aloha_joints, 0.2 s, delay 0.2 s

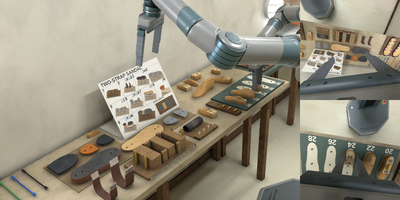R joints 65 63 -99 138 -122 79 -83, 360 -289 28, 0 0 -100, 29 96 0, 37. L joints 115 60 -84 82 -85 108 -157, 623 500 490, 20 0 -98, 0 100 0, 128. Torso joints 748. Base. Camera -21 1701 1001, 42 -78 -46, -89 -44 -8
[2.013, 1.046, -1.474, 1.426, -1.491, 1.885, -2.743, 1.00, 1.133, 1.093, -1.728, 2.414, -2.124, 1.376, -1.457, 0.29, 0.748, 0.000, 0.000, 0.000]

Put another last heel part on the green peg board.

[2.013, 1.046, -1.474, 1.425, -1.491, 1.885, -2.743, 1.00, 1.116, 1.095, -1.729, 2.400, -2.139, 1.360, -1.448, 0.00, 0.748, 0.000, 0.000, 0.000]
